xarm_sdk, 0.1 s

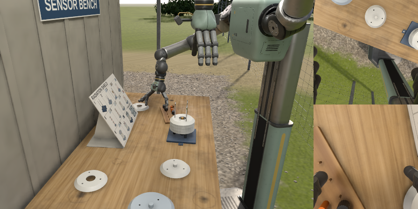R 511 -253 78, 18 23 -96, 91 -42 7, 109, tips 0 -65 145, 23 102 130, 0 62 147, -23 100 132. L 448 352 496, 0 0 -100, 0 -100 0, 126, tips 0 76 145, 23 -74 147, 0 -74 147, -23 -74 147. Base. Camera 720 1159 660, -14 -92 -38, -99 15 0
right.set_servo_cartesian([511.3, -252.9, 78.4, 175.8, -16.7, 66.4])
right.set_gripper_position(734)
right.move_thumb(0.0, -64.6, 145.3)
right.move_index(23.0, 102.2, 129.6)
right.move_middle(0.0, 62.1, 147.2)
right.move_ring(-23.0, 100.0, 131.6)
left.set_servo_cartesian([447.7, 351.8, 496.4, 179.8, 0.0, -0.1])
left.set_gripper_position(850)
left.move_thumb(0.0, 75.7, 144.9)
left.move_index(23.0, -74.0, 146.6)
left.move_middle(0.0, -74.0, 146.6)
left.move_ring(-23.0, -74.0, 146.6)
base.move(0.0, 0.0, 0.0)

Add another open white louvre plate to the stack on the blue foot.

right.set_servo_cartesian([536.1, -303.2, 72.2, 175.2, -9.3, 60.5])
right.set_gripper_position(631)
right.move_thumb(0.0, -57.6, 145.3)
right.move_index(23.0, 103.0, 129.2)
right.move_middle(0.0, 52.1, 147.1)
right.move_ring(-23.0, 102.2, 129.4)
left.set_servo_cartesian([448.1, 352.0, 496.2, 179.7, 0.1, -0.1])
base.move(-0.1, -0.1, 0.0)
